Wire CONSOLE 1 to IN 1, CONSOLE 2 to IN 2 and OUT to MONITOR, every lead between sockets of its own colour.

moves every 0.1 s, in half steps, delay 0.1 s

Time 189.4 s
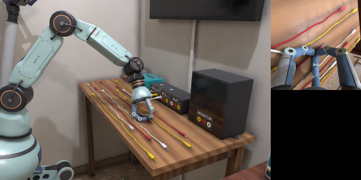C518 R517608471526583451444472422005t500488633i509505633m491505634e427509494

R500510500t500504497i494497497m505497495
Rt500504497m506496495
hold
Ri493496497
Rt500505497i492496497m507496495
hold
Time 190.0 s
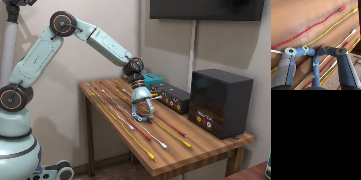C518 R517608471526583451444472422005t500489633i510505632m492505633e428510494

Rt500506496i494497497m508494493
Ri494497497
R500490500500498500500t500507495m509493492
R500472500500494500500i493496496m510493492
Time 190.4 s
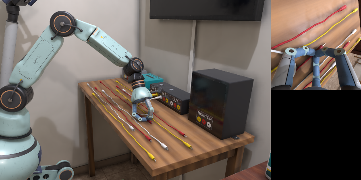C518 R517608471526583451444472422001t500490633i505503630m492506633e428510494

R501456503502482496500t500508494m511493491
R502448505507466495500i492496495m512492490
R501444507511452492500t500509493i491495494
R501444507512446490500m513491489
